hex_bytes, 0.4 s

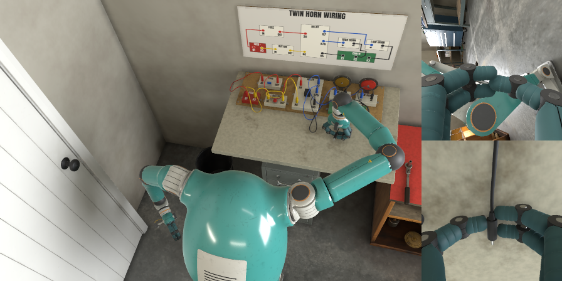R 316 1467 977, 0 100 0, 89 0 -45, 7, tips 0 -13 129, 12 10 131, -12 13 129. L -477 1885 702, 40 38 -83, -21 92 32, 0, tips 0 6 129, 12 -3 130, -12 -3 130. Base. Camera 2340, -13 82 56, 99 16 0

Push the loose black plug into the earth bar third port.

80C81873083284B7FFFFF8008008008008008008007ED7FB800800800800800800FFF800800800800800800800800800800800800
